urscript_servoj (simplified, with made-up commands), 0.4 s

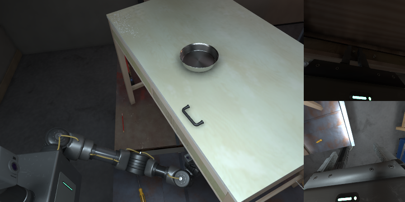R joints -13 147 30 105 -76 54 135, 416 -387 1470, 0 0 -100, 0 -100 0, 110. L joints 55 -5 -33 52 64 66 15, 642 140 1494, -6 -2 100, -37 93 0, 20. Torso joints 936. Camera 515 -239 2244, -2 63 -78, 99 -8 -9
right: servoj([-0.2215, 2.5595, 0.5165, 1.8378, -1.3242, 0.9365, 2.3519])
right: rq_move(0)
left: servoj([0.9599, -0.0928, -0.5753, 0.9154, 1.1121, 1.1600, 0.2540])
left: rq_move(209)
set_torso([0.936])

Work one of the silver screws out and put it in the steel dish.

right: servoj([-0.2196, 2.5589, 0.5170, 1.8399, -1.3247, 0.9365, 2.3530])
left: servoj([0.9778, -0.0563, -0.6478, 0.9724, 1.1201, 1.0678, 0.2223])
